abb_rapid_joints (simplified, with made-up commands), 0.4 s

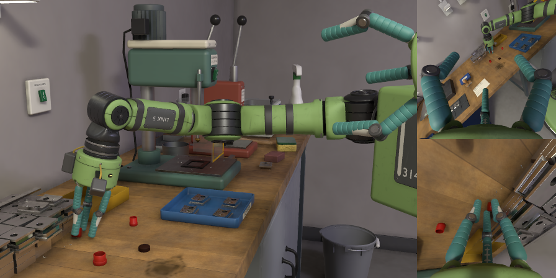R joints 83 42 -69 62 -110 89 -93, 635 -354 902, 24 -6 -97, 92 34 21, 22. L joints 60 40 -8 116 -75 76 -7, 441 102 1207, 29 -94 -20, -96 -29 0, 102. Torso joints 637. Camera 819 495 1251, -46 -86 -21, -88 47 0
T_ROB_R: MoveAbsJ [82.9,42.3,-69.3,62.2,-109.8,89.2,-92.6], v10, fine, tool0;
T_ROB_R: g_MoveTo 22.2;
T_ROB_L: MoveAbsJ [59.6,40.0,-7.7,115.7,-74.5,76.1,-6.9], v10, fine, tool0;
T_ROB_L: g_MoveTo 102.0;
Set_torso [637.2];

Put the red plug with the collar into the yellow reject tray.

T_ROB_R: MoveAbsJ [87.0,43.2,-68.5,64.5,-108.6,94.4,-91.6], v100, fine, tool0;
T_ROB_R: g_MoveTo 19.3;
